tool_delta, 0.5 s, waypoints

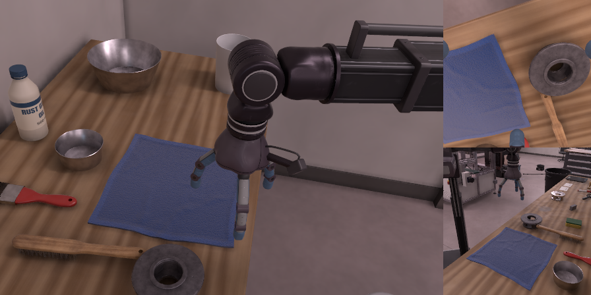R 66 525 495, -1 100 -1, -83 -1 -56, 134, tips 0 -75 147, 65 38 147, -65 38 147. Camera 733, 5 64 77, 100 -8 0

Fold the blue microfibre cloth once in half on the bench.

R425552500487502537463t500515500i481489499m519489499
